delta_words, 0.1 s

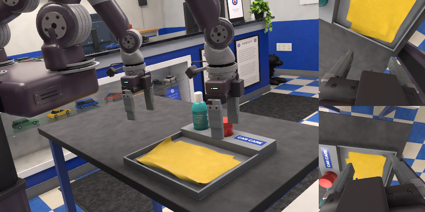R 126 293 735, 0 100 0, -53 0 -85, 94. L -97 306 980, 0 100 0, -57 0 -82, 87. Base. Camera 451, -4 29 96, 99 12 0

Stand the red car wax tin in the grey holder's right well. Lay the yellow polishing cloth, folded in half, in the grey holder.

R right 9 up 8 near 1 ccw 2 L left 1 up 19 away 24 ccw 5 tipleft 1 open 7 B500500500
